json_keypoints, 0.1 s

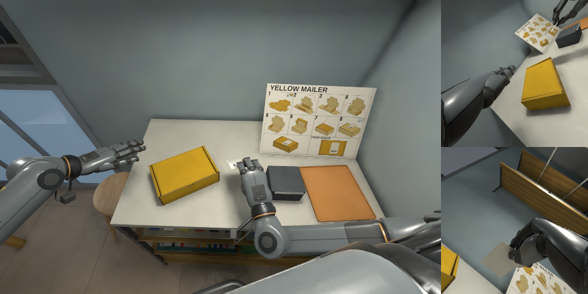R 427 -186 190, 88 -12 -46, 46 0 89, 0, tips 17 41 123, 24 54 124, 6 53 124, -13 47 120. L 543 181 161, 14 -22 -97, -56 79 -26, 28, tips 59 -103 74, 33 -142 96, 6 -153 101, -21 -141 101. Base. Head -17 50. Camera 123 -23 693, 61 -19 -77, -29 -96 0
{"right": {"points": [321.4, -170.9, 244.9, 422.6, -185.8, 181.4, 431.8, -185.9, 199.2], "thumb": [16.8, 40.9, 123.0], "index": [24.1, 54.2, 124.1], "middle": [5.6, 53.0, 124.5], "ring": [-12.6, 46.9, 120.0]}, "left": {"points": [526.5, 206.7, 277.4, 529.5, 199.8, 155.2, 556.7, 161.7, 167.6], "thumb": [58.8, -102.9, 74.3], "index": [33.3, -142.5, 96.2], "middle": [5.6, -153.1, 101.1], "ring": [-21.5, -140.9, 101.3]}, "base": [0.0, 0.0, 0.000], "head": [-0.295, 0.874]}

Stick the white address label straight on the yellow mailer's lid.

{"right": {"points": [355.6, -136.7, 246.8, 456.5, -145.4, 181.7, 466.0, -144.6, 199.3], "thumb": [17.8, 48.0, 121.0], "index": [24.1, 49.8, 122.6], "middle": [5.6, 50.2, 123.0], "ring": [-13.0, 46.7, 119.9]}, "left": {"points": [536.6, 200.3, 259.7, 537.9, 195.4, 137.4, 561.5, 154.5, 149.0], "thumb": [58.0, -102.9, 74.1], "index": [32.9, -142.5, 96.2], "middle": [5.6, -152.4, 101.5], "ring": [-21.5, -143.9, 97.3]}, "head": [-0.294, 0.873]}
